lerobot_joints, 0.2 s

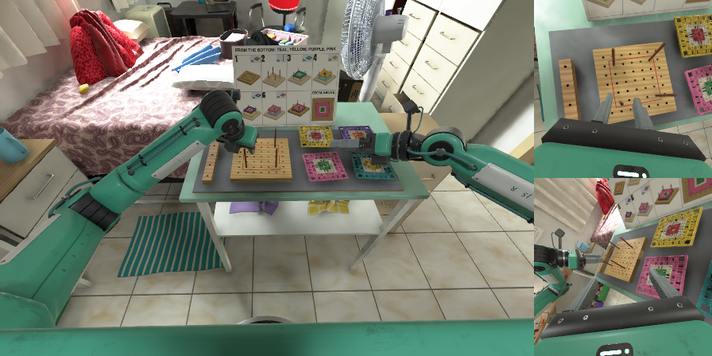R joints 47 69 -50 120 -86 33 19, 576 -216 173, 51 74 -43, 50 -66 -56, 94. L joints 58 23 -54 105 44 -96 -139, 640 57 112, 44 -15 -88, -33 -94 0, 37. Torso joints 530. Base. Camera 133 -3 558, 65 -1 -76, -2 -100 0
{"right_j1.pos": 46.8, "right_j2.pos": 69.2, "right_j3.pos": -50.4, "right_j4.pos": 120.4, "right_j5.pos": -86.1, "right_j6.pos": 32.6, "right_j7.pos": 19.4, "right_grip.pos": 85, "left_j1.pos": 57.8, "left_j2.pos": 22.8, "left_j3.pos": -54.0, "left_j4.pos": 104.8, "left_j5.pos": 43.9, "left_j6.pos": -96.2, "left_j7.pos": -138.7, "left_grip.pos": 34, "t1.pos": 530.3, "forward.pos": 0.0, "left.pos": 0.0, "turn_left.pos": 0.0}

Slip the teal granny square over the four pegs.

{"right_j1.pos": 40.6, "right_j2.pos": 72.9, "right_j3.pos": -48.8, "right_j4.pos": 121.0, "right_j5.pos": -81.5, "right_j6.pos": 22.0, "right_j7.pos": 19.0, "right_grip.pos": 81, "left_j1.pos": 61.6, "left_j2.pos": 24.1, "left_j3.pos": -51.3, "left_j4.pos": 105.7, "left_j5.pos": 48.6, "left_j6.pos": -99.5, "left_j7.pos": -140.0, "left_grip.pos": 51, "t1.pos": 530.2, "forward.pos": 0.0, "left.pos": 0.0, "turn_left.pos": 0.0}
